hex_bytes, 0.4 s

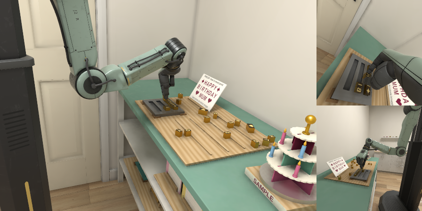R 55 365 1034, 10 99 5, -16 -3 99, 2, tips 20 41 148, 21 71 150, 8 54 75, -14 51 67. Base. Camera 452, 2 38 93, 100 -6 0

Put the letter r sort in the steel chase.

8818B49547D880459BFFF800800800800800800800800800800800800800800800
